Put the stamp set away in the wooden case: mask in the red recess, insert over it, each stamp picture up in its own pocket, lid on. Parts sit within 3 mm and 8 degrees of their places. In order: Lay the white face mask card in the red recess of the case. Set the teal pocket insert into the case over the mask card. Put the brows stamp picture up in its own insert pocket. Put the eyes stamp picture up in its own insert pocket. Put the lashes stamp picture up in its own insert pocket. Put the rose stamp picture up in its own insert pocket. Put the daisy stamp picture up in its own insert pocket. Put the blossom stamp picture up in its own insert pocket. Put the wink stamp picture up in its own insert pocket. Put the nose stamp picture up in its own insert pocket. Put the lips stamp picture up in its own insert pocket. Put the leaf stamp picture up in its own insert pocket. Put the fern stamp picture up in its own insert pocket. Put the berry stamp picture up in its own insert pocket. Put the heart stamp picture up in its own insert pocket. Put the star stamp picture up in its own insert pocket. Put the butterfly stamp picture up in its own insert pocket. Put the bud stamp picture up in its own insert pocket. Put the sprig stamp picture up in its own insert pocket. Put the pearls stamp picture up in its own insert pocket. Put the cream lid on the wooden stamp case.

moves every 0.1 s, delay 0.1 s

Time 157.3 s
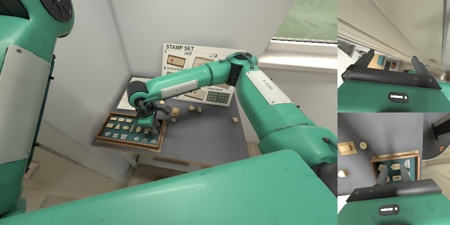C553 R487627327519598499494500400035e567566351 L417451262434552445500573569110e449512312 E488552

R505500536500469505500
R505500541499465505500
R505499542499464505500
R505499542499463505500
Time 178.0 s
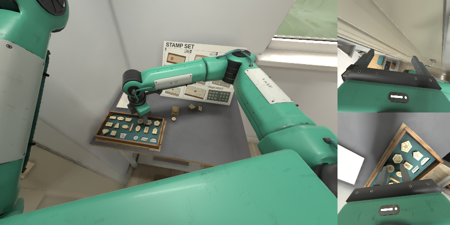C553 R477625340500600500546500411036e572564351 L417448262434552445500573569110e448509311 E488552

R558499525500539500500
R558499525500539500500
R558500525500539499500
R558501525500540499500e552497480
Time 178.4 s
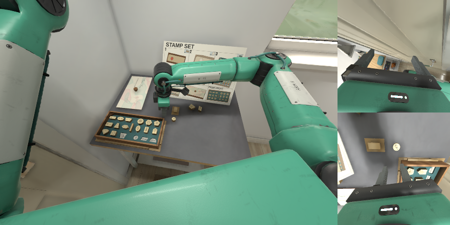C553 R502625351499600500489500401036e598565344 L417448262434552445500573569110e448509311 E488552

R557503525500540499500e549497477 Le500502501
R554505523500537499500
R549510521500533499500
R536513515500524500500
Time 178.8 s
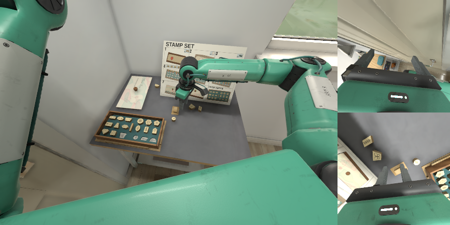C553 R526627361500600500437500422036e617565335 L417448262434552446500572569110e448509311 E488552

R520507510500514500500
R508502503500506499500
R502500500
hold
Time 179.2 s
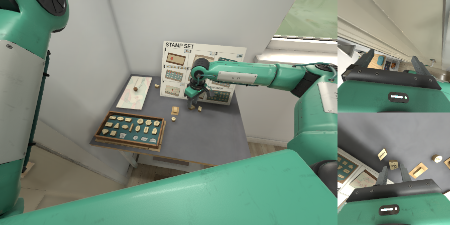C553 R534630365500600500423500436036e621566332 L417448262434552445500573569110e448509311 E488552

hold
hold
hold
R498499499
